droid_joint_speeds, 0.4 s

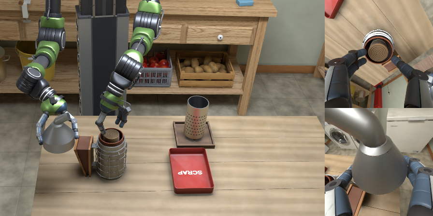R joints 17 16 85 60 -72 43, 731 -289 1115, 85 3 -53, 4 -100 0, 101, tips 0 -59 146, 12 59 147, -12 59 147. L joints -24 44 55 24 -67 140, 698 -99 1109, 0 0 -100, 49 -87 0, 56, tips 0 37 146, 12 -36 147, -12 -36 147. Torso joints 816. Base. Camera 1987 -339 2220, -75 25 -61, 26 96 8

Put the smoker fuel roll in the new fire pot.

[0.00, 0.00, 0.00, 0.00, 0.00, 0.00, 0.32, 0.000, 0.000, 0.000, 0.000, 0.000, 0.000, 0.000, 0.000, 0.000, 0.00, -0.02, -0.15, 0.03, 0.15, -0.07, 0.56, 0.000, 0.000, 0.000, 0.000, 0.000, 0.000, 0.000, 0.000, 0.000, 0.000, 0.000, 0.000, 0.000]
